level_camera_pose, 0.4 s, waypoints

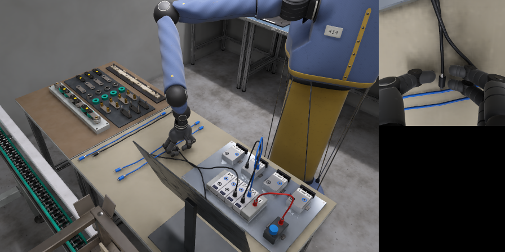R -32 1077 1079, -4 99 11, -89 1 -46, 23, tips 0 -23 159, 15 22 160, -15 22 160. Base. Camera 1087, 1 65 76, 100 -2 0
R492769520496599511411501454023t500500500i500500500m500500500 B500500500

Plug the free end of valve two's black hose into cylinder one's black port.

R492772520496599510411501455023
